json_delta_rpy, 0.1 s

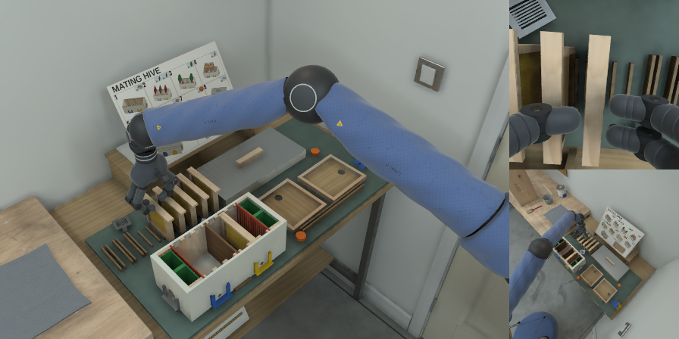R 572 -1072 132, 0 0 -100, 97 25 0, 23, tips 0 -23 158, 15 22 160, -15 22 160. Base. Camera 818 -18 1189, -36 -65 -66, -87 49 -1

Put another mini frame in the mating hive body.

{"arm": {"position": {"x": 0.1, "y": 0.0, "z": -3.5}}}
